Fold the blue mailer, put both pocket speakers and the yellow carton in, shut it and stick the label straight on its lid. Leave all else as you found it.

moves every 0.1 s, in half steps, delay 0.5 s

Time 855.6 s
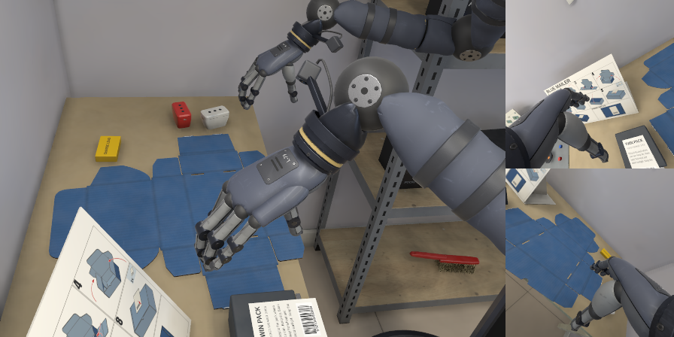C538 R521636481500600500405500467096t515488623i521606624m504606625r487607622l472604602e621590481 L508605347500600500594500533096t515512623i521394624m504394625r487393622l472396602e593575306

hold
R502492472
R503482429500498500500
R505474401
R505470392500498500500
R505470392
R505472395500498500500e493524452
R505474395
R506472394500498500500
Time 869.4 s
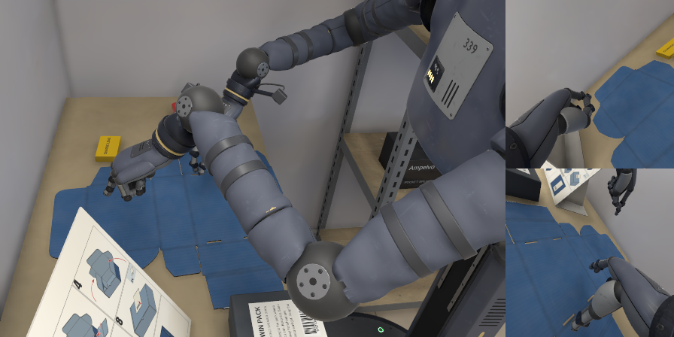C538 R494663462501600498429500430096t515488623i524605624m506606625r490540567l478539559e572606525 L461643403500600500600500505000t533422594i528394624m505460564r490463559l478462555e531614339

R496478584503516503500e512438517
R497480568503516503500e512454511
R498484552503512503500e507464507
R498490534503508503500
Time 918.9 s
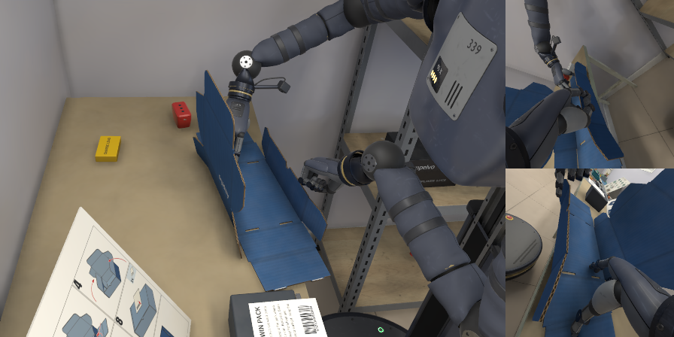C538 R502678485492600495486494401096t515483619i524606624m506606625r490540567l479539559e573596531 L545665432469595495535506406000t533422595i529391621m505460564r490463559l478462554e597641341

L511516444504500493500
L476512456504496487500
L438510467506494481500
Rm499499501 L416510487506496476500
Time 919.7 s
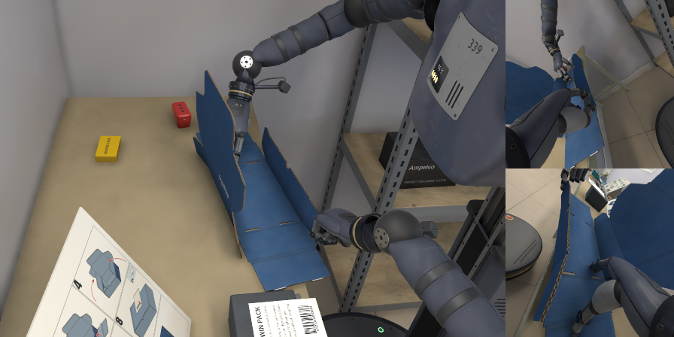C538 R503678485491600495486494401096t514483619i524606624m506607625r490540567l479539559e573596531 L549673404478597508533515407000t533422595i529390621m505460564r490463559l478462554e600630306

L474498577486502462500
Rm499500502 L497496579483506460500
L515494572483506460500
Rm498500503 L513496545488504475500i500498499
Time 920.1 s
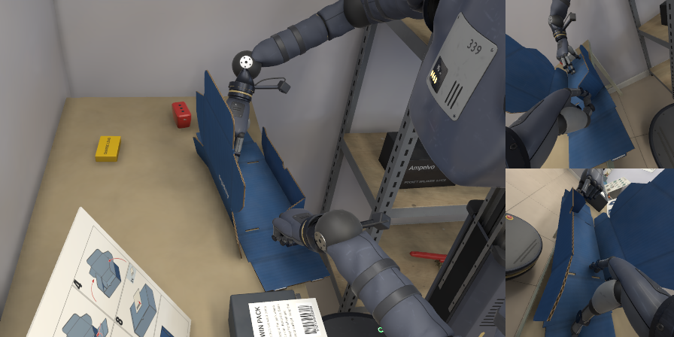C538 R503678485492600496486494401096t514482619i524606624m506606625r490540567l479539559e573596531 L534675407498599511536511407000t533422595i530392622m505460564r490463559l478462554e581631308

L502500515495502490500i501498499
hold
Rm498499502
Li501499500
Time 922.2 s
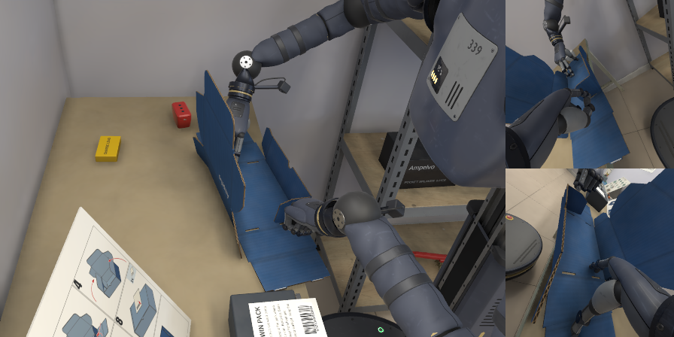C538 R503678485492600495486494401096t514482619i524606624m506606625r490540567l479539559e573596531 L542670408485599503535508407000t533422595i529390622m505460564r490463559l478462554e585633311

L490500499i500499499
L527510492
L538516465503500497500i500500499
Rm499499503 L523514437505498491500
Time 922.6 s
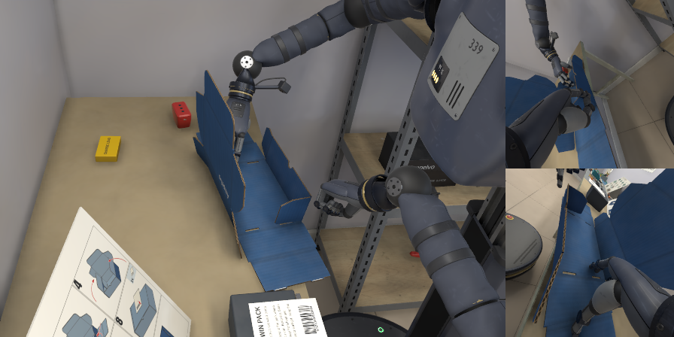C538 R503678485491600495486494401096t514483619i524606624m506607625r490540567l479539559e573596531 L550666418466594492535505407000t533422595i528390622m505460564r490463559l478462554e596638325

L478516424511496483500
L434516424518496475500
L415514426522496474500
L418512429522494474500
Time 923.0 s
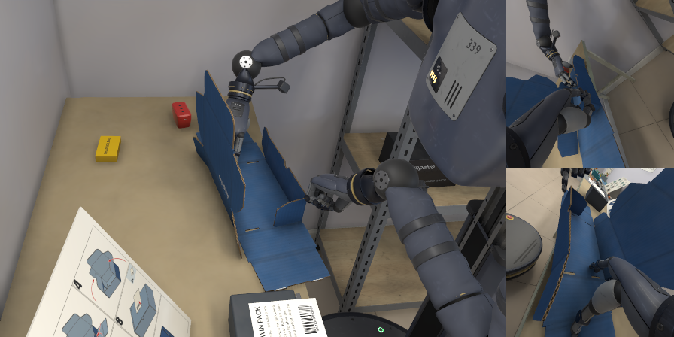C538 R502678485492600495486494401096t515482619i524606624m506607625r490540567l479539559e573596531 L548666418467594492535505406000t533422595i529390621m505460564r490463559l478462554e595638326

L421510432520494472500
Rm498499502 L421510435520494472500
L417512442520494472500
L414512455520494475500
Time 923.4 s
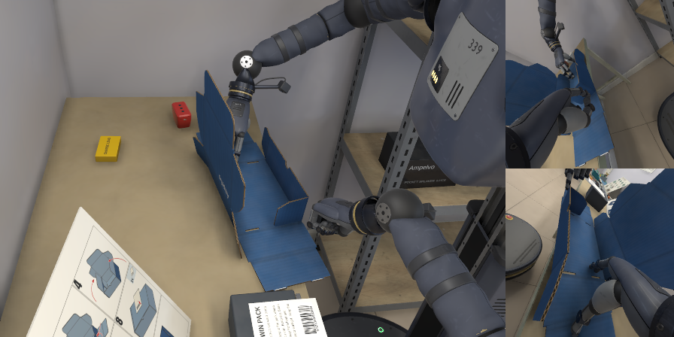C538 R503678485491600495485494401096t514483619i524606624m506607626r490540567l479539559e573596531 L546669404477597500538509408000t533422595i529390621m505460564r490463559l478462554e593631307

Rm498499501 L402514476515490481500
L398516498509488487500
L417518521507490490500
L449520537504492493500
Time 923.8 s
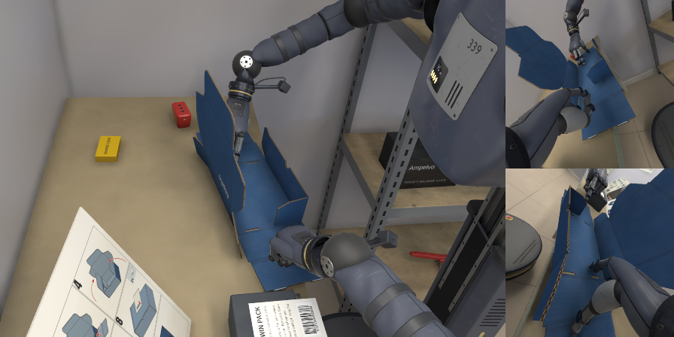C538 R502678485491600495485494401096t515483619i524606624m507607626r490540567l479539559e573596531 L531671389495599515544515411000t533422595i529390621m505460564r490463559l478462554e580619291

L500516544500492500500
L545508540496490510500
L569502534494486519500e588542511
L572496532491482524500i500501501
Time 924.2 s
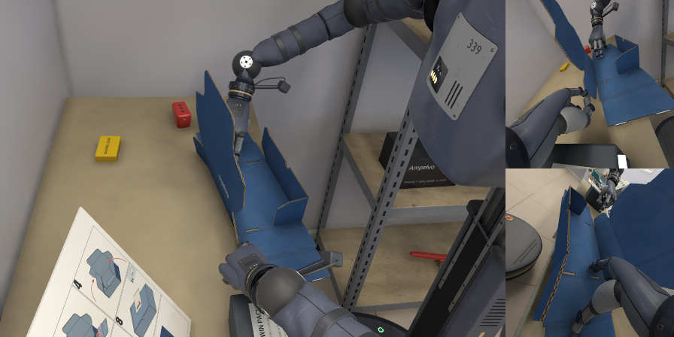C538 R503678485492600495486494401096t514482619i524606624m506606625r490540567l479539559e573596531 L511674383507596526552519416000t533422595i529390621m505460564r490463559l478462554e567614290

L565498544487478529500
L553500558485474530500
L538500571484472529500
L521502580480470525500i502498499
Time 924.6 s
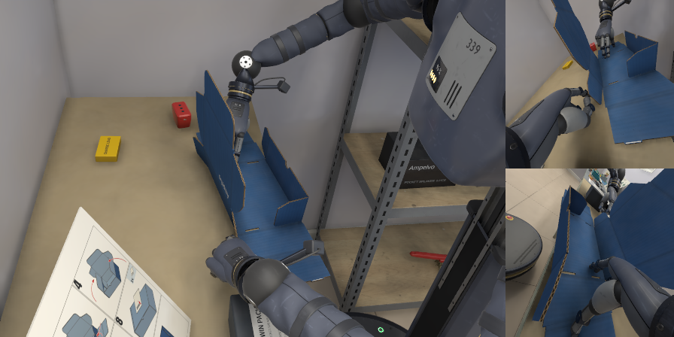C538 R502678485492600495486494401096t515482619i524606624m506607625r490540567l479539559e573596531 L510677390505596527557520420000t533422595i529390621m505460564r490463559l478462554e567619296

L500502582474472516500
L482502581469474510500i502497499
Rm499499503 L460502569472480507500
L444506551476484508500e469506597
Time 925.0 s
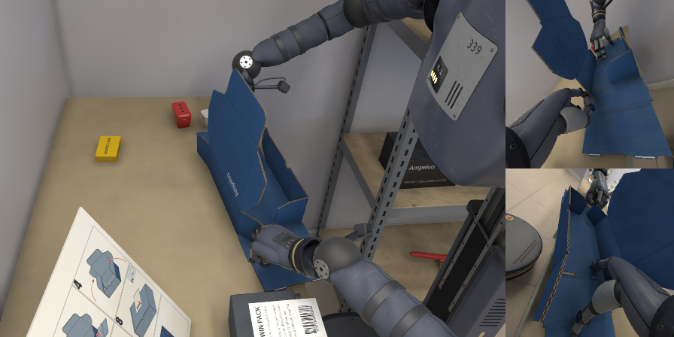C538 R503678485492600495486494401096t514482619i524606624m506606625r490540567l479539559e573596531 L524676399482597519564526428000t533422595i528392622m505460564r490463559l478462554e593631308

L450508530485490508500i501498499e461506551
L474506514i500498499e478504518
Rm498498502 Le494502503
L496502502500500500500
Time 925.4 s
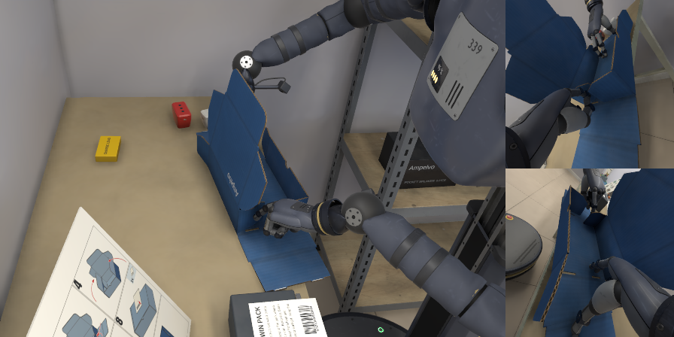C538 R503678485492600495486494401096t514482619i524606624m506607625r490540567l479539559e573596531 L525676414468595497575524438000t533422595i529391622m505460564r490463559l478462554e611639340

Li499499500
Rm498498501 L494502503
Li499500500
Li499500500
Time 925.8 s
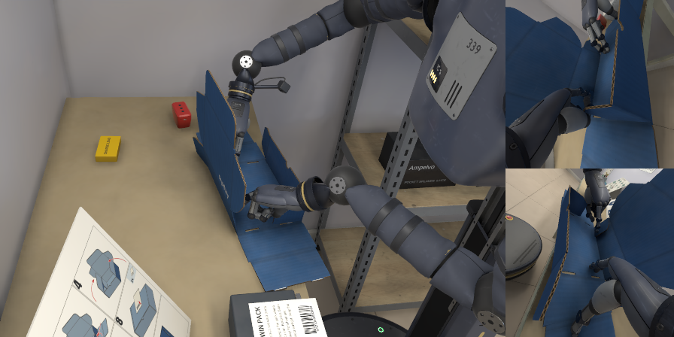C538 R502678485492600495486494401096t515483619i524606624m507607626r490540567l479539559e573596531 L517676420464592483579520442000t533422595i530390621m505460564r490463559l478462554e605640354

Rt501501501
Li499500500
hold
L510498490504504496500i499501500
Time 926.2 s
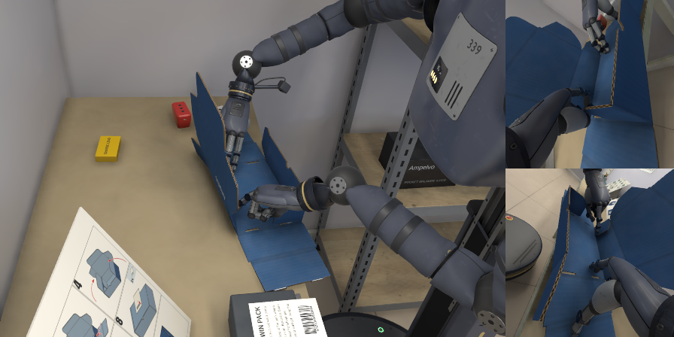C538 R503678485492600495486494401096t514483619i524606624m506607626r490540567l479539559e573596531 L517676420464592483579521442000t533422595i529389621m505460564r490463559l478462554e605640354

Rm499498502 L534488472512510490500
L537468452512516487500
L515446440505516489500e479498412
R503524506 L499452428502522480500i501500500e443494392
R503508506 L500480412503532467500e426482368
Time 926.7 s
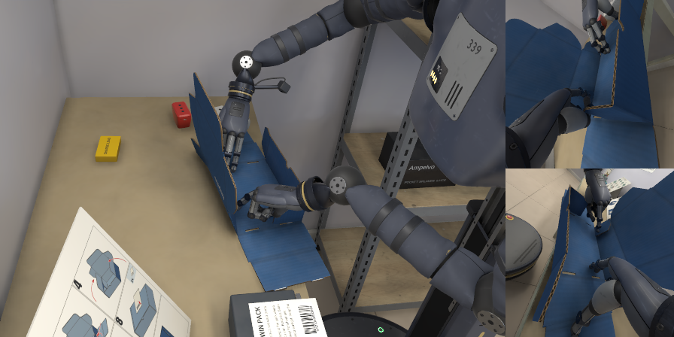C538 R503678485492600495486494401096t514482619i524606624m506606625r490540567l479539559e573596531 L517676420464592484579521442000t533422595i529389621m505460564r490463559l478462554e605640354

R502492504m499498502 L497500412507538460500e416468367
R501478501 L486506427510538457500
R508470483503492497500t501502501m500498500 L467506442514536456500
R521472454504476493500t500504502m501501499 L446508449517534456500
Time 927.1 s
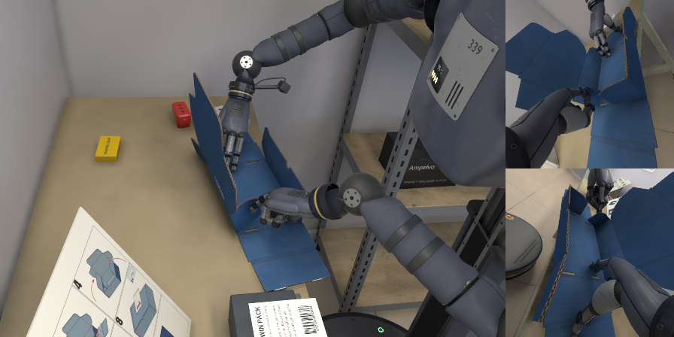C538 R503678485492600496486494401096t514482619i524606624m506607625r490540567l479539559e573596531 L523668409471595494573519435000t533422595i528390621m505460564r490463559l478462554e606640339

R527484433504466490500e471508490 L425510460520528455500
R529494428504464490500t500503502 L416514473522522453500
R529506428504464490500m501501499 L422512501520514455500
R530518430504466490500 L439508536517508464500
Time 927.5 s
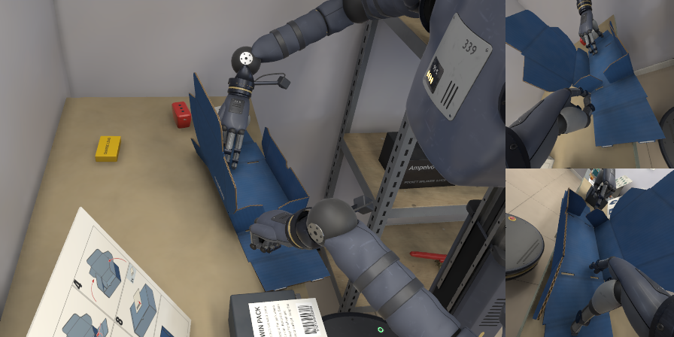C538 R503675485493600498486497401096t515483620i524606624m505605627r490540567l479539559e573594532 L523668393498600504556504417000t533422595i529391621m505460564r490463559l478462554e589634313

R524526448503474491500 L458502568511504477500
R511532477 L475496586
R504534496 L497490577
R501534501 L522488553
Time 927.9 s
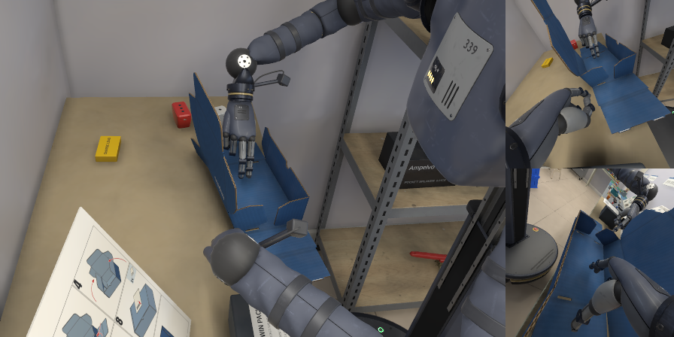C538 R509672471500600500510500401096t515488623i524606624m506606626r490540567l479539559e568595531 L509670386533593515540501408000t533422595i529391621m505460564r490463559l478462554e567627308

R501536501507500490500 L525492526
R500534500515500475500m498499503 L513498509
R499532501519500465500 Li500499500
R499534501521500462500m497500504 Li501499500
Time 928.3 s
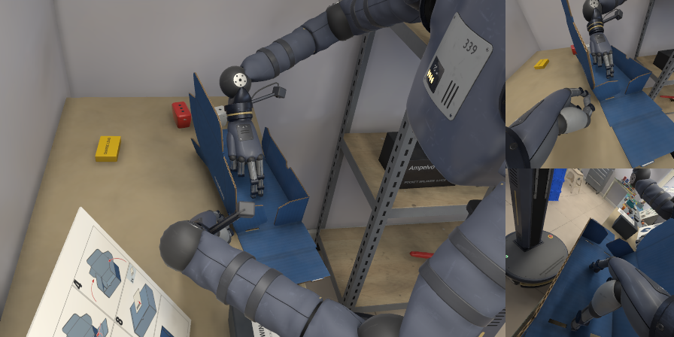C538 R513677462505600501525500403096t515488623i524606624m507606624r490540567l479539559e563602525 L502669401546586520537501407000t533422595i529391621m505460564r490463559l478462554e552627323

R501534501524498462500
R506534503527498462500t498502500m495501505 Li502500500
R509534503522498479500t497502500 Li503500500
R514534505513498507500m494501505 Li504500500
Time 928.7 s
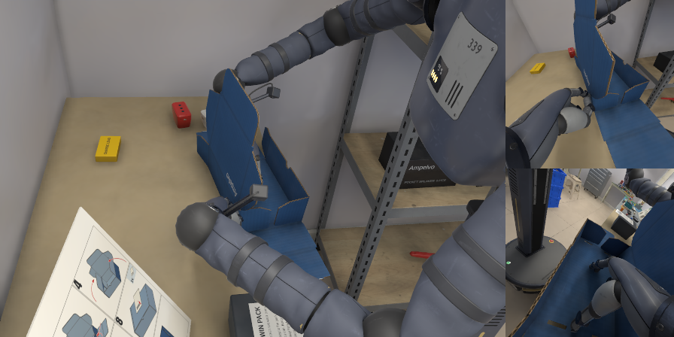C538 R512678462515599501525497403096t516486623i524606624m508606623r490540567l479539559e560605522 L506668406545587520538501407000t533422595i528390621m505460564r490463559l478462554e552628326

R519534506507498525500t500500501m494501505
R521534506505498532500 Li505501500
R520534505504500534500m492501504 L491504492
R519536504505500532500m492501503 L475510474
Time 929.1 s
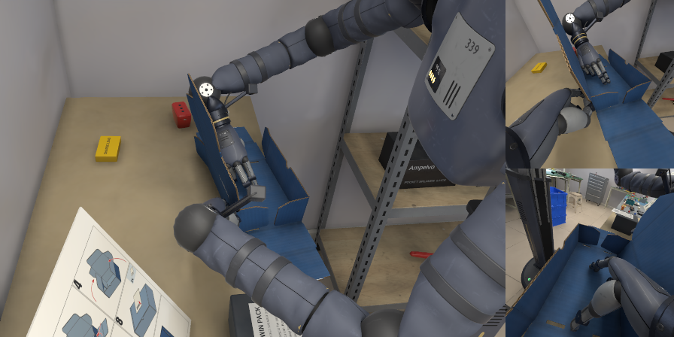C538 R511678462539592507525497403096t516487623i524606624m510606623r490540567l479539559e549608513 L505668406545587520539501408000t533422594i525390621m505460564r490463559l478462554e552628325

R516536504504500531500m491502502 L477512446i501500500
R513536504503500532500m491502502 L497510421i498500500
R510536504505502524500 L524506407496498504500
R504534504507502510500t503502501m493502501 L545502408488498516500i498500500
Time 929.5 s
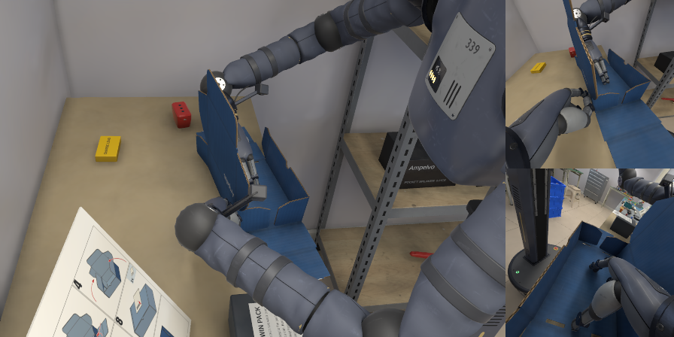C538 R512677462521598501525496403096t514487623i524606624m510606626r490540567l479539559e555607518 L505668406545587520538501407000t533422594i529390621m505460564r490463559l478462554e553628325

R502534504509502503500t504503501 L560500433484498526500
R500534503t505503502 L571500471483500533500
Rt505504502m496501501 L582500503483500539500
Rm496500501 L594500522484502543500e595504471
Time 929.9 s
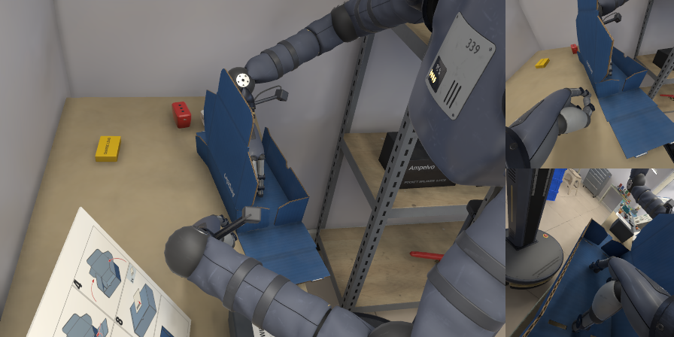C538 R513678462497600495526496403096t513486622i524606624m505607626r490540567l479539559e565603525 L504670393545587520538501407000t533422594i530390621m505460564r490463559l478462554e554627320

Rt506505502m497500501 L600500531487502543500e603508487
L606500533487504543500e609508498
Rm498500501 L600502528487502543500e616502505
L591506520487502543500e623494511
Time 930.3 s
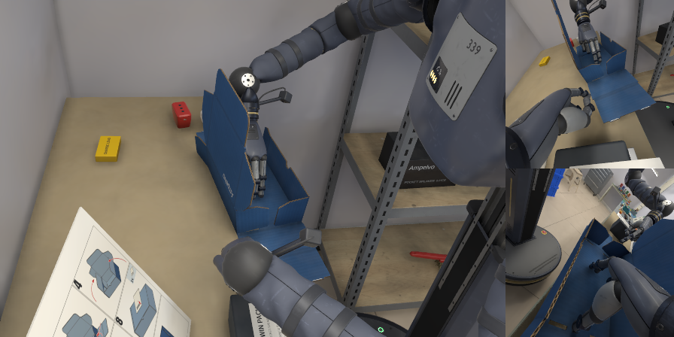C538 R513678462494600494526496404096t513486622i524606624m504607626r490540567l479539559e567602526 L518670381525596509539499408000t533422594i529390621m505460564r490463559l478462554e570625303

Rt506505501m498499501 L582522503486502544500e630478507
Rt506505502m498499502 L577544482486502544500
Rt506506502 L559542478488502533500
Rm498498502 L527522489
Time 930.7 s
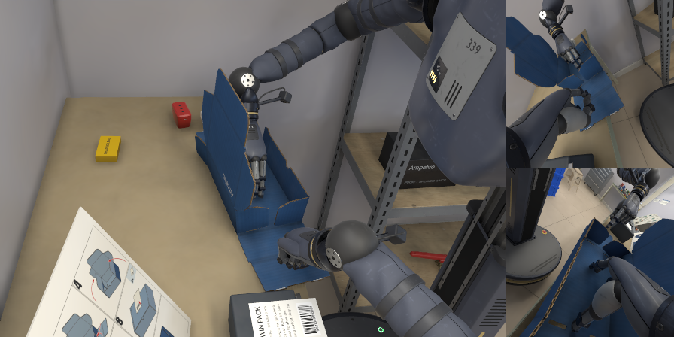C538 R513678462494600495526496404096t514487622i524606624m505608625r490540567l479539559e567602526 L540670387493600499537502407000t533422594i529390621m505460564r490463559l478462554e591626299

Rt506506502
hold
Rt506507502m498497502
Rt506507502m498497503
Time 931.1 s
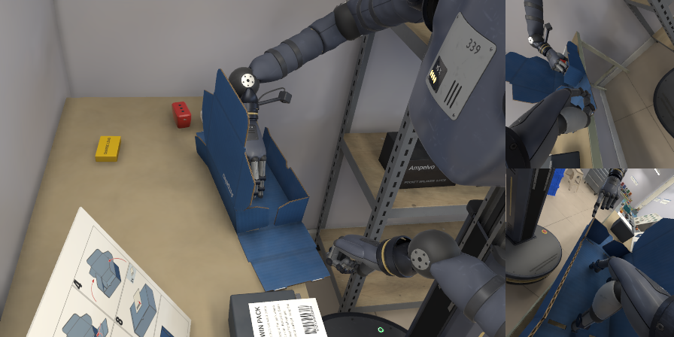C538 R513678462494600495526497404096t514486622i524606624m505608625r490540567l479539559e567602526 L557675386463592491535505407000t533422594i529390621m505460564r490463559l478462554e619621300

hold
Rt506508502m498496503 L497500500
hold
Rt506507501
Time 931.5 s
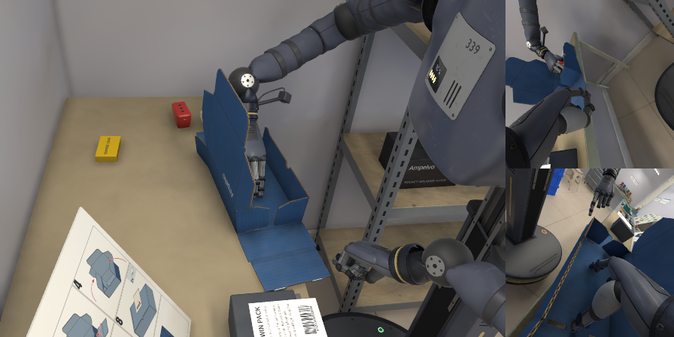C538 R513678462494600495526497404096t515486622i524606624m506608625r490540567l479539559e567602526 L558676385459591489535505406000t533422594i529390621m505460564r490463559l478462554e625619300

Rt506506501m498495503
Rt506505501
hold
Rm498493503
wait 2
